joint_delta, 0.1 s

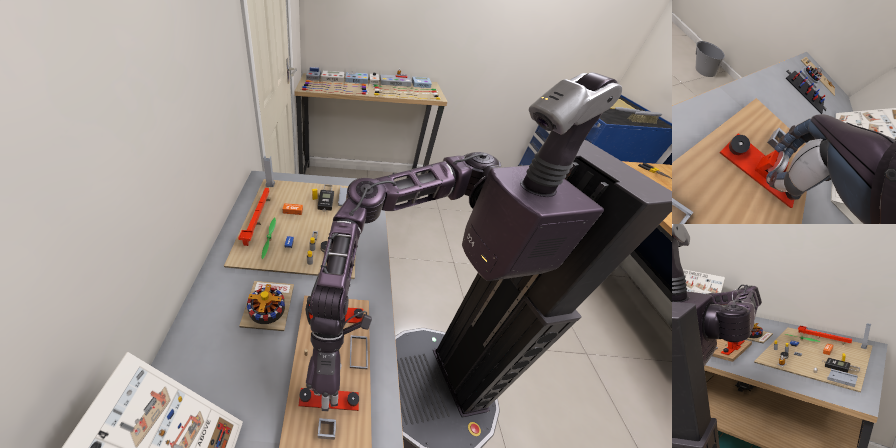R joints 87 -2 -106 66 102 -38 -13, 511 192 920, 0 -1 -100, 24 97 -1, 24, tips 13 20 104, 20 57 105, 5 58 105, -8 36 47, -18 35 42. Torso joints 683. Base. Camera 575 438 1614, -17 -73 -66, -98 19 4

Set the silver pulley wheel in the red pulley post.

R492498498495496505498485t501509498i499495498m500496499r500499501l500500500 B500500500
